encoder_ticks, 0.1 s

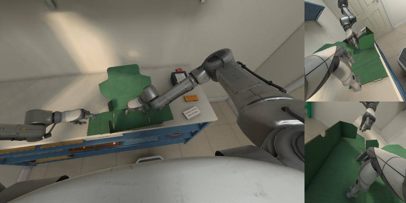R joints 72 32 -111 106 32 -21 41, 483 62 814, 0 1 -100, 12 99 1, 73, tips 9 -11 132, 16 110 134, 6 47 80, -11 44 71. L joints 67 81 -130 109 37 31 9, 451 346 846, 13 -27 -95, -25 92 -29, 28, tips 15 -20 122, 17 -81 123, 6 -47 80, -11 -44 72. Torso joints 793. Base. Head -8 56. Camera 123 -9 1479, 55 -8 -83, -14 -99 0
2868,2414,787,3253,2418,1812,2513,73,9,-11,132,16,110,134,6,47,80,-11,44,71,2814,2974,564,3285,2472,2396,2149,28,15,-20,122,17,-81,123,6,-47,80,-11,-44,72,793,0,0,2048,1957,2686

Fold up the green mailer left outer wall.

2864,2409,781,3244,2421,1813,2511,59,10,-5,134,18,98,137,6,46,80,-11,44,71,2781,2940,567,3201,2397,2462,2225,29,14,-20,122,17,-82,123,6,-47,80,-11,-44,72,791,0,0,2048,1957,2684
